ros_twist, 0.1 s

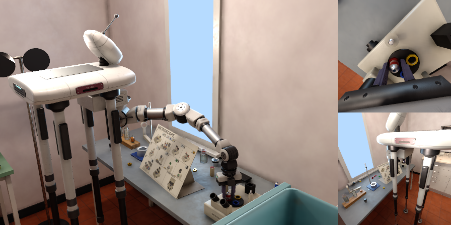R 445 -630 100, 0 0 -100, 87 -49 0, 33. Base. Camera -631 -1577 1026, 58 75 -33, 78 -62 -3

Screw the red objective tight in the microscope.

twist: {linear: {x: 0.000, y: 0.000, z: 0.000}, angular: {x: 0.00, y: 0.00, z: 0.00}}
gripper: {position: 0.019}
cmd_vel: {linear: {x: 0.000, y: 0.000}, angular: {z: 0.00}}
